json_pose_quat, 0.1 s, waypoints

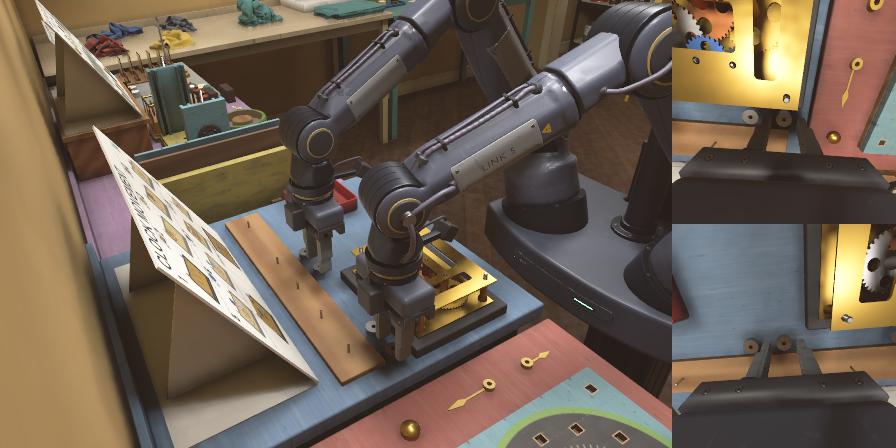R 551 -188 32, 0 0 -100, -1 100 0, 36. L 550 31 31, 0 0 -100, -1 100 0, 36. Base. Camera 835 442 553, -38 -74 -55, -87 48 -5
{"right": {"position": [0.551, -0.188, 0.032], "rotation": [0.000, 0.006, -1.000, 0.002], "gripper": 0.036}, "left": {"position": [0.550, 0.031, 0.031], "rotation": [0.001, 0.006, -1.000, -0.001], "gripper": 0.036}, "base": [0.000, 0.000, 0.000]}

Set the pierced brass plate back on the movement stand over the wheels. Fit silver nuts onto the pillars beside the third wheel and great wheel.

{"right": {"position": [0.551, -0.188, 0.016], "rotation": [0.002, 0.004, -1.000, 0.001]}, "left": {"position": [0.550, 0.031, 0.015], "rotation": [0.002, 0.005, -1.000, 0.001]}, "base": [0.000, 0.000, -0.001]}
